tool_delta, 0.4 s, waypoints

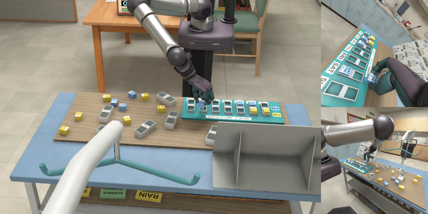R 180 938 1468, 0 100 0, 97 0 -25, 21, tips 15 28 124, 23 64 125, 7 64 125, -10 42 57, -22 42 51. Base. Camera 1037, 0 55 83, 100 0 0

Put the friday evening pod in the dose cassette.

R587548506501501484486t501513496i499493498m500493498r499501499l500500500 B500500500
